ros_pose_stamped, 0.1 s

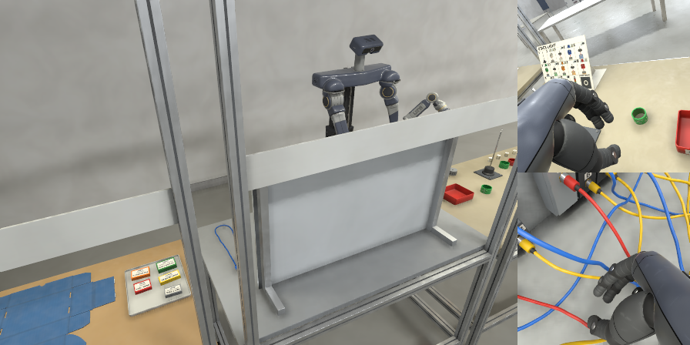R 591 -336 963, 23 44 -87, 29 -88 -37, 23, tips 15 28 124, 24 66 126, 6 66 125, -10 40 66, -22 39 59. L 412 453 1102, 32 -8 -94, -78 -60 -21, 27, tips 15 -26 124, 23 -68 125, 6 -68 126, -10 -41 66, -22 -39 60. Base. Camera 1747 -1382 1917, -82 33 -48, 40 92 -5
right_pose: {position: {x: 0.5905, y: -0.3357, z: 0.9626}, orientation: {x: -0.958, y: -0.119, z: -0.148, w: 0.213}}
right_gripper: {position: 0.0230}
right_thumb: {thumb_x: 0.0152, thumb_y: 0.0278, thumb_z: 0.1243}
right_index: {index_x: 0.0235, index_y: 0.0657, index_z: 0.1255}
right_middle: {middle_x: 0.0064, middle_y: 0.0658, middle_z: 0.1255}
right_ring: {ring_x: -0.0100, ring_y: 0.0404, ring_z: 0.0657}
right_little: {little_x: -0.0217, little_y: 0.0393, little_z: 0.0593}
left_pose: {position: {x: 0.4118, y: 0.4530, z: 1.1023}, orientation: {x: -0.878, y: 0.448, z: -0.163, w: 0.035}}
left_gripper: {position: 0.0272}
left_thumb: {thumb_x: 0.0152, thumb_y: -0.0256, thumb_z: 0.1245}
left_index: {index_x: 0.0235, index_y: -0.0677, index_z: 0.1254}
left_middle: {middle_x: 0.0065, middle_y: -0.0679, middle_z: 0.1257}
left_ring: {ring_x: -0.0101, ring_y: -0.0406, ring_z: 0.0663}
left_little: {little_x: -0.0216, little_y: -0.0387, little_z: 0.0595}
base: {forward: 0.0000, left: 0.0000, turn_left: 0.000}

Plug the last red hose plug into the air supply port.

right_pose: {position: {x: 0.5961, y: -0.3261, z: 0.9420}, orientation: {x: -0.958, y: -0.119, z: -0.148, w: 0.213}}
right_thumb: {thumb_x: 0.0152, thumb_y: 0.0279, thumb_z: 0.1243}
right_index: {index_x: 0.0235, index_y: 0.0663, index_z: 0.1255}
right_middle: {middle_x: 0.0064, middle_y: 0.0657, middle_z: 0.1255}
right_ring: {ring_x: -0.0100, ring_y: 0.0405, ring_z: 0.0656}
right_little: {little_x: -0.0213, little_y: 0.0394, little_z: 0.0589}
left_pose: {position: {x: 0.4117, y: 0.4528, z: 1.1025}, orientation: {x: -0.878, y: 0.448, z: -0.163, w: 0.035}}
